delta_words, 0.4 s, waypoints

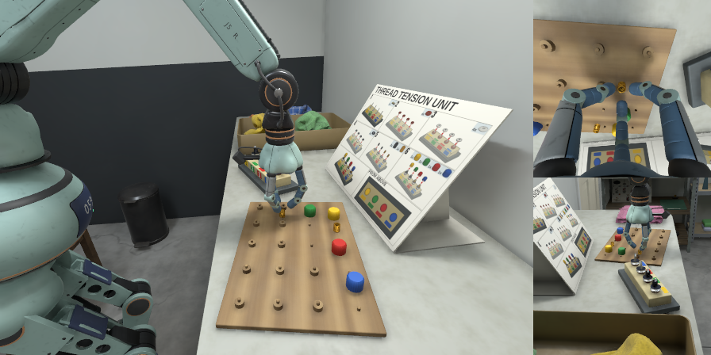R 20 311 522, 0 100 1, 53 0 85, 24, tips 0 -20 147, 17 10 146, -18 10 147. Camera 1118, -2 43 90, 100 5 0

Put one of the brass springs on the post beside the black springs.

R right 1 down 20 tipaway 0 close 1t500500500i501500500m501500500
